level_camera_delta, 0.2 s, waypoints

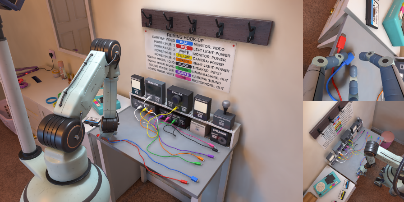R -292 829 1064, -26 71 65, 67 -35 65, 28, tips 0 -22 147, 19 11 146, -19 11 146. Base. Camera 863, -2 51 86, 100 4 0

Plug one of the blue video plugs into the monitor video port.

R499511503500501500499i500500500m501501500 B500500500
